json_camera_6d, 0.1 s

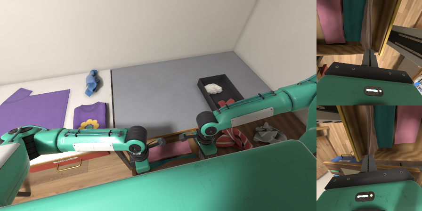R 199 237 622, 8 82 56, -21 -54 82, 2. L -56 286 585, 9 82 56, 22 54 -81, 2. Base. Head -12 54. Camera 1508, 0 -59 -81
{"right": {"position": [0.199, 0.237, 0.622], "rotation": [-0.974, 0.187, -0.128, -0.211, -0.538, 0.816], "gripper": 0.002}, "left": {"position": [-0.056, 0.286, 0.585], "rotation": [0.971, -0.196, 0.137, 0.223, 0.535, -0.815], "gripper": 0.002}, "base": [0.000, 0.000, 0.000], "head": [-0.211, 0.942]}

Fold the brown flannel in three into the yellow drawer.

{"right": {"position": [0.200, 0.237, 0.622], "rotation": [-0.974, 0.187, -0.128, -0.211, -0.540, 0.815], "gripper": 0.003}, "left": {"position": [-0.056, 0.286, 0.585], "rotation": [0.971, -0.196, 0.137, 0.223, 0.535, -0.815], "gripper": 0.003}, "base": [0.000, 0.000, 0.000], "head": [-0.212, 0.942]}
